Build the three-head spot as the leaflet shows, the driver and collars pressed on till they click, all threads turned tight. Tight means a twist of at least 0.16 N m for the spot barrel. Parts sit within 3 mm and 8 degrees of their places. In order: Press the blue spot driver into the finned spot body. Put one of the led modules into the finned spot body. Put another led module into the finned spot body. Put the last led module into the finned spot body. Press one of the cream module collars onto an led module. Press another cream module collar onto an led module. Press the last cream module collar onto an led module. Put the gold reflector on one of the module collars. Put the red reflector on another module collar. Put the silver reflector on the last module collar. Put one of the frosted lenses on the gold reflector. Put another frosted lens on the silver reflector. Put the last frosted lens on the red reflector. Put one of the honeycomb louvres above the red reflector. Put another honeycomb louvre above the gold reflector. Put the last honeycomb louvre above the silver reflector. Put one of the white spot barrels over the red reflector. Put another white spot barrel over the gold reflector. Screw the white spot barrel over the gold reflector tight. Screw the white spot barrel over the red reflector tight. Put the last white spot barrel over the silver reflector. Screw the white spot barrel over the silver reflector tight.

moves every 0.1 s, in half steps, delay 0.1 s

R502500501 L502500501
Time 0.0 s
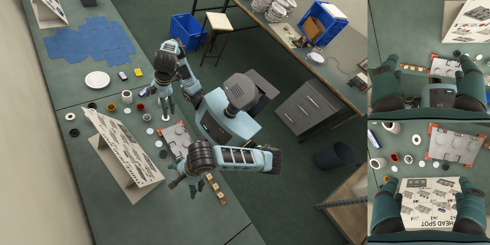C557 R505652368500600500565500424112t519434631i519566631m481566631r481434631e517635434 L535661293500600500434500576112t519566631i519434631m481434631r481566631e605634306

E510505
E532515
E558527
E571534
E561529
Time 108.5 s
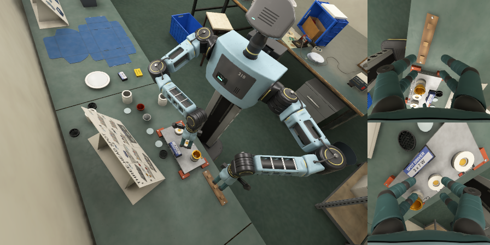C557 R542705354500600499521501598047t519468630i519531631m481531631r481469631e502654416 L585696302500600500431500428046t519531631i519469631m481468631r481531631e660629309

R395516599503510500500
R395518599503510500500
R395518599503510500500
R395518599501510501500
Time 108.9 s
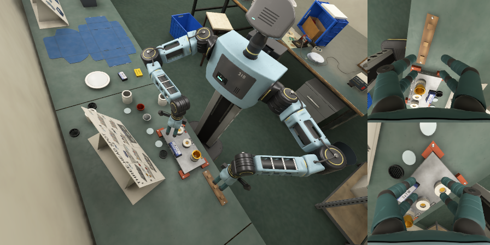C557 R525708370500600499526500597047t519468630i519531631m481531631r481469631e491654436 L585696302500600500431500427046t519531631i519469631m481468631r481531631e660629309

R394518597501510501500
R395516596501510501500
R395516596501510501500
R397514597500508500500
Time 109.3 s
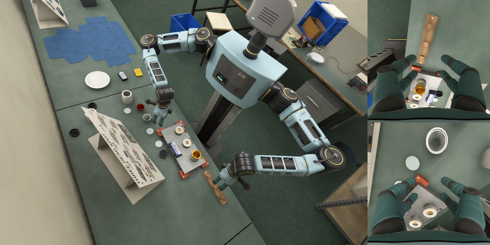C557 R508711386500600500532500595047t519468630i519531631m481531631r481469631e487651457 L585696302500600500431500428046t519531631i519469631m481468631r481531631e660629309

R397514597500508500500
R399512595500508500500
R404512588501510501500
R418512576501508501500
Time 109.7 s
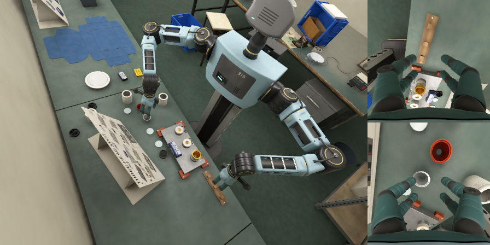C557 R490713402500600499536500593047t519468630i519531631m481531631r481469631e488645476 L585696303500600500431500428046t519531631i519469631m481468631r481531631e660629309

R437514558501506501500
R460510539501504501500
R478506521
hold
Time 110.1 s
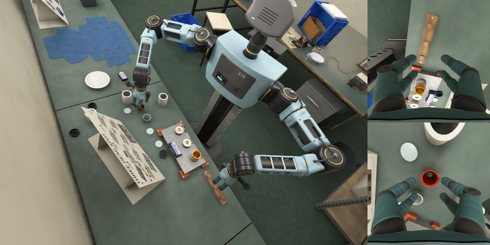C557 R480715411500600500539500592047t519468630i519531631m481531631r481469631e491641485 L585696303500600500431500427046t519531631i519469631m481468631r481531631e660629309

R500500503
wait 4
R503500500
hold
hold
R503498500
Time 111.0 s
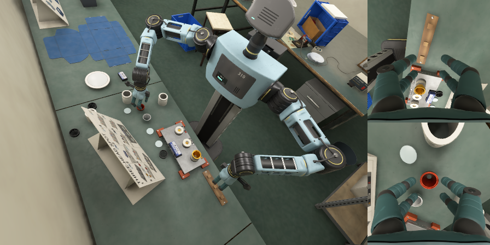C557 R480716412500600500540500592047t519468630i519531631m481531631r481469631e491641485 L585696303500600500431500428046t519531631i519469631m481468631r481531631e660629309

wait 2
R500520503
R499542504
R500554506
R500550503
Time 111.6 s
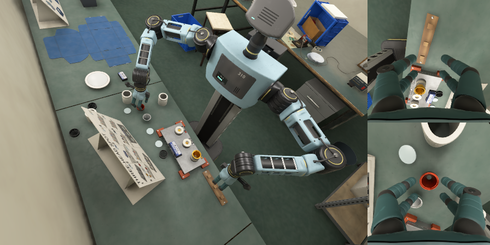C557 R479718412500600500540500592047t519468630i519531631m481531631r481469631e491642485 L585696303500600500431500428046t519531631i519469631m481468631r481531631e660629309

R501534501
hold
R501504501
hold
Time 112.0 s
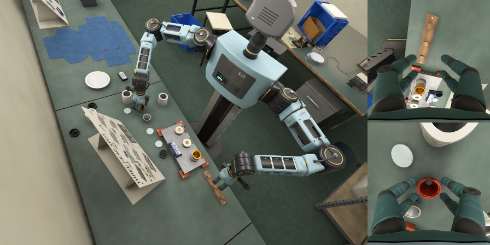C557 R479725412500600500540500592047t519468630i519531631m481531631r481469631e491645483 L585696303500600500431500428046t519531631i519469631m481468631r481531631e660629309

hold
hold
Rt500505500i500494500m500494500r500505500
Rt500512500i500488500m500488500r500511500
Rr500512500
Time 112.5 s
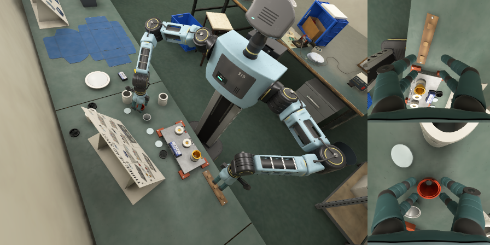C557 R479725412500600500540500592043t519471631i519529631m481529631r481470631e491644483 L585696303500600500431500427046t519531631i519469631m481468631r481531631e660629309

Rt500501500i500498500m500498500r500502500
Rt500502499i500494498m500493498r500505498
Rt500506498i500488496m500487496r500511497
R503496500t500510497i500485495m500484495r500515495
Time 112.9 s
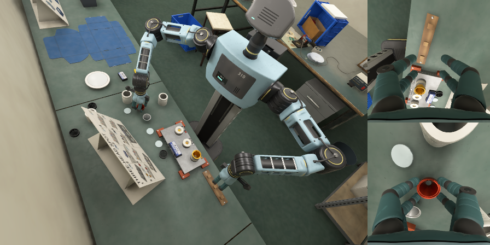C557 R479725412500600500540500592031t519476631i519523631m481524631r481476631e491644483 L585696303500600500431500428046t519531631i519469631m481468631r481531631e660629309

R507474499t500506499i500492498m500491498r500509498
R517448495
R546432481r500509498
R576434466i500491497m500490497r500510497
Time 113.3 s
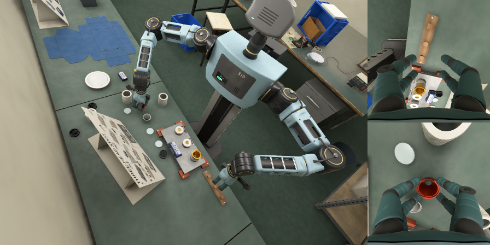C557 R481720411500600500540500592029t519477630i519522630m481523631r481477631e491643484 L585696303500600500431500428046t519531631i519469631m481468631r481531631e660629309

R600446448t499507498i500489497m500488496r500512497
R611460440499500499500t499508497i500488496m500487495r500513496
R614472431i500487496m500486495r500514495e483528425
R613478430r500514496
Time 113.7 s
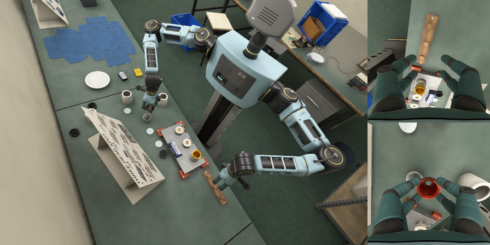C557 R496712403499600500540500592029t519477630i519522630m481522630r481477630e489644480 L585696303500600500431500427046t519531631i519469631m481468631r481531631e660629309

R614482428t500506499i500490497m500489497r500511497
R614482428t500505499i500492498m500492498r500508498
R614484428
R614484428
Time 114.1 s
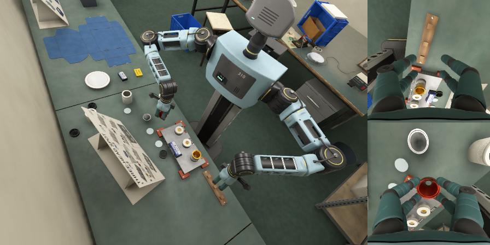C557 R515708390499600500540500592029t519477630i519522630m481522630r481477630e487650464 L585696302500600500431500428046t519531631i519469631m481468631r481531631e660629309

R607488432
R599494438
R579502452
R557506467
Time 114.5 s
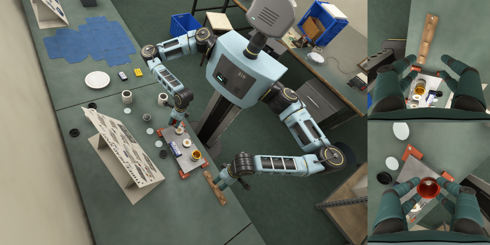C557 R531707380499600500540500592029t519477630i519522630m481522630r481477630e490656444 L585696302500600500431500428046t519531631i519469631m481468631r481531631e660629309

R533506482m500491497r500510497
Rr500509498
hold
hold
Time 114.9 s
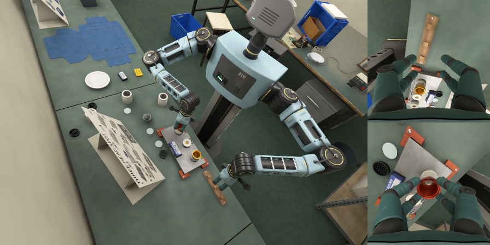C557 R538708375500600500540500592029t519477630i519522630m481522630r481477631e493659436 L585696302500600500431500428046t519531631i519469631m481468631r481531631e660629309

hold
hold
hold
R499500504
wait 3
